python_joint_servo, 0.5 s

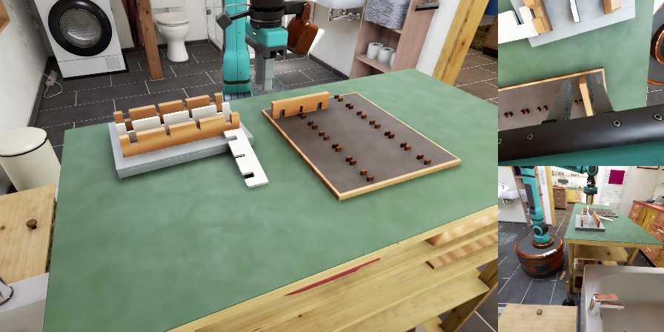R joints -12 -6 105 0 81 -103, 588 110 969, 0 -1 -100, -90 -43 0, 27. Base. Camera 1261 112 1253, -79 -4 -62, -5 100 0
arm.servo_j([-0.209, -0.097, 1.825, -0.008, 1.413, -1.806])
arm.gripper.move(0.027)
base.move(0.000, 0.000, 0.000)

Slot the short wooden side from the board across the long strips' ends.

arm.servo_j([-0.435, -0.113, 1.860, 0.001, 1.393, -1.569])
